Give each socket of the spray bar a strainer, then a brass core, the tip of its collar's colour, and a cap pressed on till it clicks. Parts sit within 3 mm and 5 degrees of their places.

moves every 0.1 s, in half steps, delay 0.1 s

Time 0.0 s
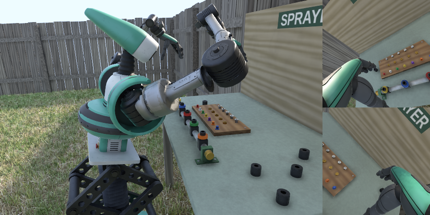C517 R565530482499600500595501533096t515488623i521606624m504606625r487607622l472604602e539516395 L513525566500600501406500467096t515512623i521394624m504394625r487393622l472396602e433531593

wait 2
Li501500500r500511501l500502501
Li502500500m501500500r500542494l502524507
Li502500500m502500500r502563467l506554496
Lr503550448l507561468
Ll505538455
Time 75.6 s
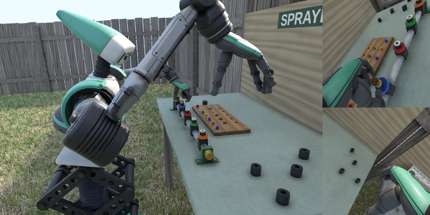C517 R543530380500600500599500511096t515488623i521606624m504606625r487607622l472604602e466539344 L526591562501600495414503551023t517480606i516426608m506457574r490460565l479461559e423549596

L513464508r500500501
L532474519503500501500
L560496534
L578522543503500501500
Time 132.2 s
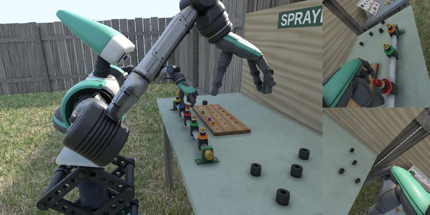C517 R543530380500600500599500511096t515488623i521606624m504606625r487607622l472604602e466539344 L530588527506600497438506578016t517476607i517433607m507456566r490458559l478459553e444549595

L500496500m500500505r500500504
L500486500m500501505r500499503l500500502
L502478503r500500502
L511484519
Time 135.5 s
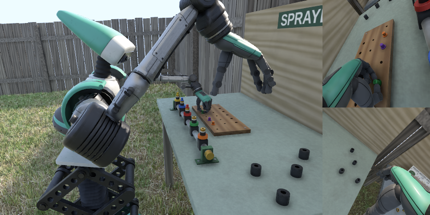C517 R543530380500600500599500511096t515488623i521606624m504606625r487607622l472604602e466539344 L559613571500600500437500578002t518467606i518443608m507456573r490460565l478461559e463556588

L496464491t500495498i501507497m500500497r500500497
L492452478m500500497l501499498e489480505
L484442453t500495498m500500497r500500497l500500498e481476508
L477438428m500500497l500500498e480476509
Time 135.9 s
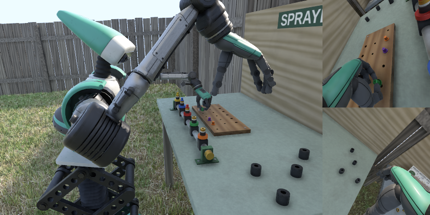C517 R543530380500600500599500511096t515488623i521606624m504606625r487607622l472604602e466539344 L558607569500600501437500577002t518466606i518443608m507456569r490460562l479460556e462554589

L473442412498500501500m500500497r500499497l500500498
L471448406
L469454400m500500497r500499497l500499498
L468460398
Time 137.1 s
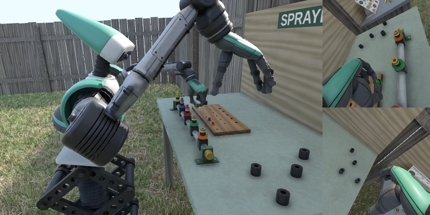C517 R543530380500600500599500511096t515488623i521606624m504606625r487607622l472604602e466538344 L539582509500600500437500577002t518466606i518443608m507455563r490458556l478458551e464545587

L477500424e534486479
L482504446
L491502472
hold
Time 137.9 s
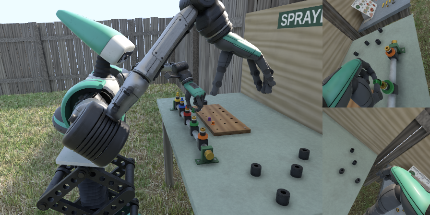C517 R543530380500600500599500511096t515488623i521606624m504606625r487607622l472604602e466539344 L533582492500600500437500577002t518466606i518443608m507455563r490458556l478458551e472542582

L499530503
L500520500
L500512500
L500508500
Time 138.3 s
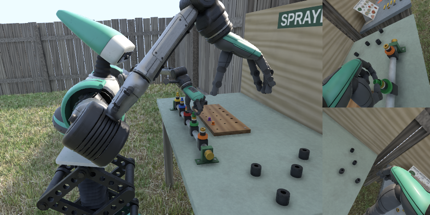C517 R543530380500600500599500511096t515488623i521606624m504606625r487607622l472604602e466539344 L533587492504600496437505577002t517466606i520443608m507455563r489457556l478458551e470545584

hold
hold
Lt500496498i500506496
Lt500499499i500502499
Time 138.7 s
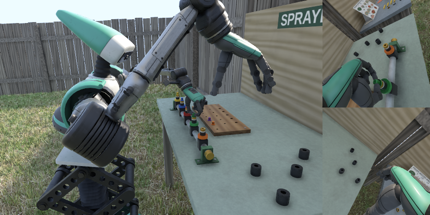C517 R543530380500600500599500511096t515488623i521606624m504606625r487607622l472604602e466539344 L533588492504600496437506577002t517466606i520443608m507455563r489457556l478458551e470546584

Lt500501500i500499500
Lt500502500
Lt500503501i500498500
Lt500503501i500498500
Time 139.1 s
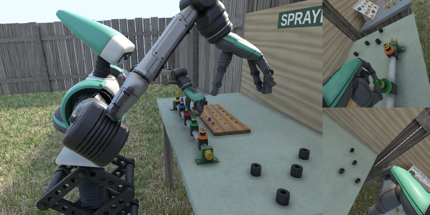C517 R543530380500600500599500511096t515488623i521606624m504606625r487607622l472604602e466539344 L533588492504600496437505577004t517467606i519442608m507455563r489457556l478458551e470546584

Lt500506500i500493500m500500502r500501501l500501501
Lt500508500i499490500m500501506r500502504l500500503
Lt499505500i498492500r500501503l500501504
Lt500502500m500500506r500501507l501502506
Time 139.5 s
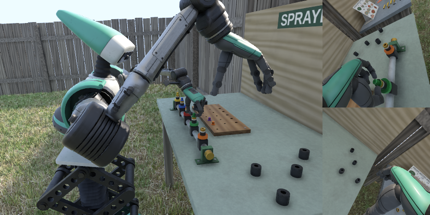C517 R543530380500600500599500511096t515488623i521606624m504606625r487607622l472604602e466539344 L533588492504600496437505577013t517474606i519435608m507456565r490458558l478459552e470546584

L500498500i499499499m500500506
L500486500r500501505l501500502
L501474502l501500502
L507464507
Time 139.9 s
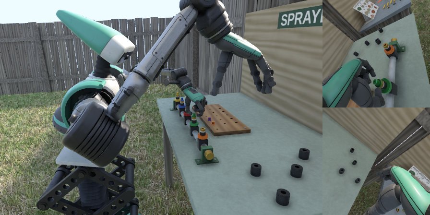C517 R543530380500600500599500511096t515488623i521606624m504606625r487607622l472604602e466539344 L533588492504600496437505577017t517476606i517431608m507456573r490460565l478460558e470545584

L518466519500498500500
L537492540501496502500
L554522560502496503500e497504502
L562548569502496503500
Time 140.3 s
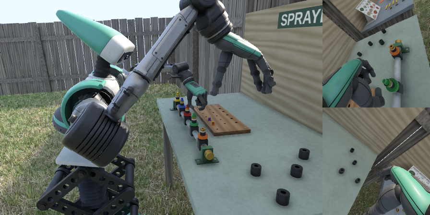C517 R543530380500600500599500511096t515488623i521606624m504606625r487607622l472604602e466539344 L537582496504600497436505576017t517476606i517431607m507456574r490460566l479461559e470544584

L562558569501496502500
L560566566503496501500
L557566565503494501500
L556562563503494501500
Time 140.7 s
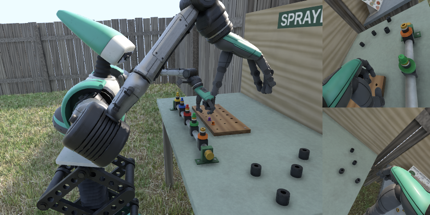C517 R543530380500600500599500511096t515488623i521606624m504606625r487607622l472604602e466539344 L550593510501600498434503575017t517476606i517431607m507456574r490460566l479461559e470548585

L554558560503496501500
L546542549503496501500
L533528538501496502500
L518512519
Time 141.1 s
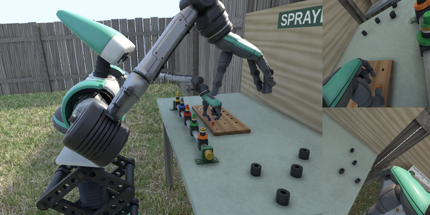C517 R543530380500600500599500511096t515488623i521606624m504606625r487607622l472604602e466539344 L561605522500600500431500573017t517476606i517431607m507456574r490460566l479461559e473553583

hold
L500498500502500499500
hold
L498500501t500497500i500502500
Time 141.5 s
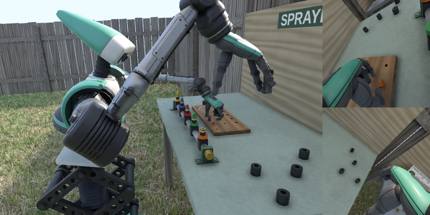C517 R543530380500600500599500511096t515488623i521606624m504606625r487607622l472604602e466539344 L564607524500600500431500572017t517476606i517431607m507456574r490460566l479461559e474554582

L497514499t500495500i500505500
L497526499e498502501
L497530499502500499500t500497500i500505500
L500522500t500498500i500505500
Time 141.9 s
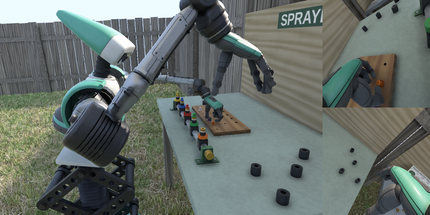C517 R543530380500600500599500511096t515488623i521606624m504606625r487607622l472604602e466539344 L563610524500600500430500572011t517472607i517435607m507456574r490460566l479461559e474554582

Lt500498500
Lt500498500i500505500
Lt500497500i500505500
L500500500t500497500i500505500
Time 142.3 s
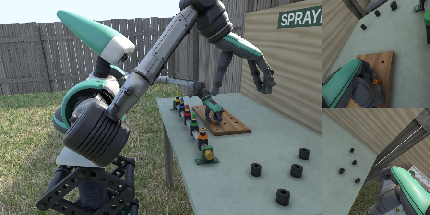C517 R543530380500600500599500511096t515488623i521606624m504606625r487607622l472604602e466539344 L563613525500600501430500572006t517469607i518440608m507456574r490460566l479461559e474555582

Lt500496500i500501500
Lt500499499i500502499
L498498501t501497497i501504497m500500498r500499498l500500498
L498492501t501495497i501507496m500500497r500500497
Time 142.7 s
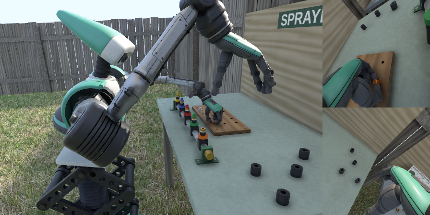C517 R543530380500600500599500511096t515488623i521606624m504606625r487607622l472604602e466539344 L564612524500600501430500572003t517467607i518442608m507456574r490460566l479461559e474555582

L499482498m500500497l501500497
L497466492t500494498i501508497m500500497r500500497
L492452481m500500497r500500497l501499498
L483440458m500500497l500500498
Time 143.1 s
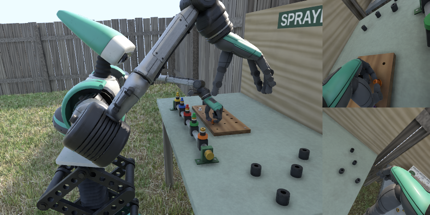C517 R543530380500600500599500511096t515488623i521606624m504606625r487607622l472604602e466539344 L563609524500600501430500572002t518466606i518443608m507456570r490460563l479460556e474554582

L475434432498500501500m500500497r500500497l500500498
L467434413e515468490
L464442406t501494497i502507495m500500497r500499497l500499498e519466485
L462450402e524470479
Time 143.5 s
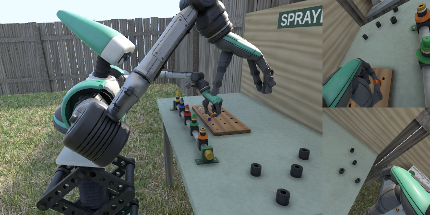C517 R543530380500600500599500511096t515488623i521606624m504606625r487607622l472604602e466539344 L558596512500600500430500572002t517466606i518443609m507456566r490460559l479460554e475549581

L462454400e529474472
L460462396i501507496m500499498r500499498l500499498e535474466
L459466395
L459470395
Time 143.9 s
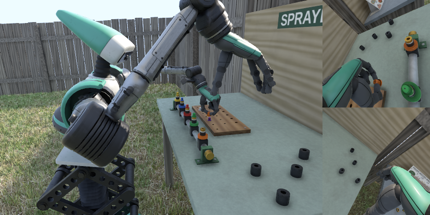C517 R543530380500600500599500511096t515488623i521606624m504606625r487607622l472604602e466539344 L550587491500600500430500572002t518466606i519443608m507456564r490459557l478459552e481543576

L460474396498500501500r500498499
L461480398e539474447
L462488402
L470496421
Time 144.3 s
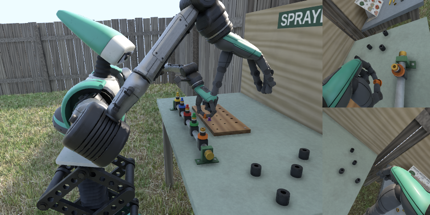C517 R543530380500600500599500511096t515488623i521606624m504606625r487607622l472604602e466539344 L542582470500600500430500572002t518466606i519443608m507455563r490457556l478458551e489538565

L479502444
L490504471
hold
hold
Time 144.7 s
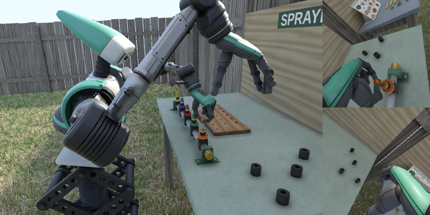C517 R543530380500600500599500511096t515488623i521606624m504606625r487607622l472604602e466539344 L537582458500600500430500572002t518466606i519443608m507455563r490457556l478458551e494536557

hold
L501500502497500492500
L501504502494500487500
L501516502496500491500
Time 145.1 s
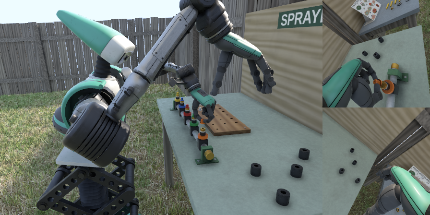C517 R543530380500600500599500511096t515488623i521606624m504606625r487607622l472604602e466539344 L537582457502600499430502572002t518466606i519443608m507455563r490457556l478458551e494536558

L500524500
L500524500
L500518500
L500512500
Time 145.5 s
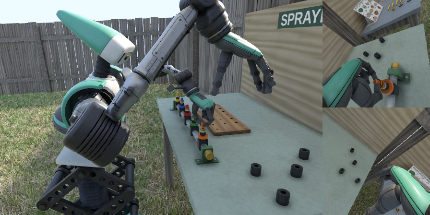C517 R543530380500600500599500511096t515488623i521606624m504606625r487607622l472604602e466539344 L537586458506600497430506572002t518466606i519443608m507455563r490457556l478458551e493539559

L498506501
L498502501
hold
L500500500
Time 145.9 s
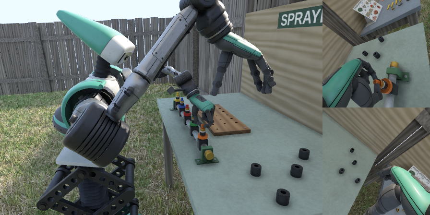C517 R543530380500600500599500511096t515488623i521606624m504606625r487607622l472604602e466539344 L537588458506600497430506572002t518466606i519443608m507455563r490457556l478458551e493539559

hold
Lt501496499i501506497
Lt500499500i500502499
Lt500501500i500499500
Lt500501500
Lt500502500i500498500
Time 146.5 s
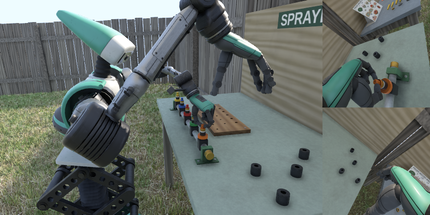C517 R543530380500600500599500511096t515488623i521606624m504606625r487607622l472604602e466539344 L537588458506600497430506572003t518467606i519442609m507455563r490457556l478458551e493539559

Lt500503500i500498500
Lt499506500i499493499m500500502r500501501l500501501
Lt499509501i498490499m500501506r500501502
Lt499506501r500502506l501502505
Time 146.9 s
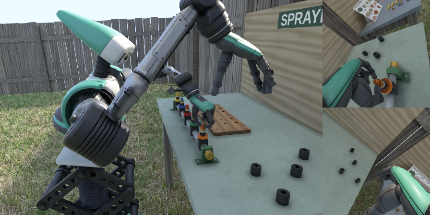C517 R543530380500600500599500511096t515488623i521606624m504606625r487607622l472604602e466539344 L537588458506600497430506572011t517472606i518437608m507455564r490458556l478459551e493539559

Lt500502500m499500506r500501504l501501504
L500498500m499500506r500503504l501502504
L500486500r500502503l500501504e499490498
L500474500r500501503e497484499
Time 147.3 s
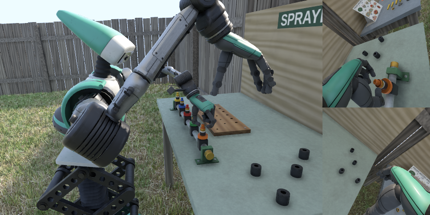C517 R543530380500600500599500511096t515488623i521606624m504606625r487607622l472604602e466539344 L537588458506600497430506572017t517476607i517430608m506456572r490460562l479461556e493539559

L499462498m500500501r500500502l500499503e496476498
L499456498r500500502e498482497
L500452500r500500502e498484497
L498458501r500499501e498484497
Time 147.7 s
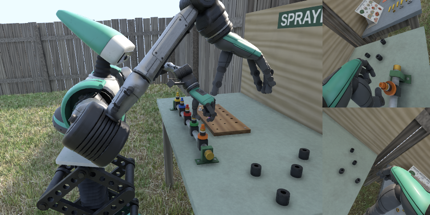C517 R543530380500600500599500511096t515488623i521606624m504606625r487607622l472604602e466539344 L537580457506600497430506571017t517476607i517430608m506456574r490461565l478461559e493536559

L500472500r500499501e497486499
hold
hold
hold
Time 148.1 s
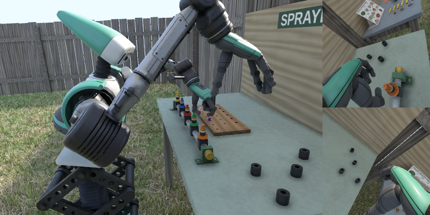C517 R543530380500600500599500511096t515488623i521606624m504606625r487607622l472604602e466539344 L537575457506600497430506571017t517476607i517430608m506456574r490460566l478461560e492533559

hold
Lt500502504i500496506m500500505
Lt501511513i501485515m499498521
Lt501524517i502473516m499477542
Lt499528512i503473509m500445543
Lt500525503i506482501m501447527
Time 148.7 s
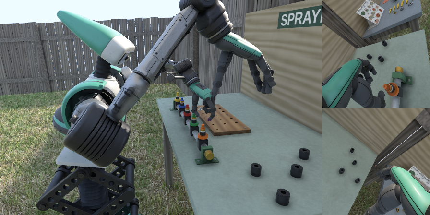C517 R543530380500600500599500511096t515488623i521606624m504606625r487607622l472604602e466539344 L537575457506600497430506572039t518487620i517413623m505453598r490460566l478461560e492533559

Lt498514499i505494500m501464508
Lt498507499i503496500m501483501
Li501498500m501492500
hold
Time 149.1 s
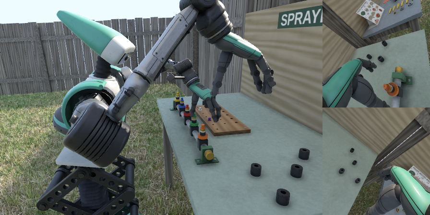C517 R543530380500600500599500511096t515488623i521606624m504606625r487607622l472604602e466539344 L537575457506600497430506572096t516512623i523395625m506398626r490460566l478461560e492533559

L499498503t500497501i500503501m500502500
L502494520500494500500t500492502i500508501m500508500
L508492543500488500500t500487501i500511501m500511500
L514496573500482500500t500487501i500511500m500511500
